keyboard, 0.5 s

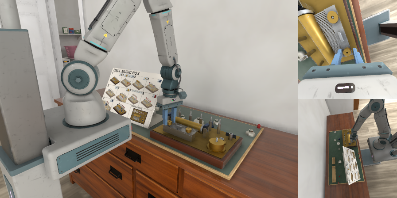R 92 354 768, 0 100 -1, -84 0 -54, 35. Base. Camera 462, 0 31 95, 100 0 0

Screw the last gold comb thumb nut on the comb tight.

> f1 q44
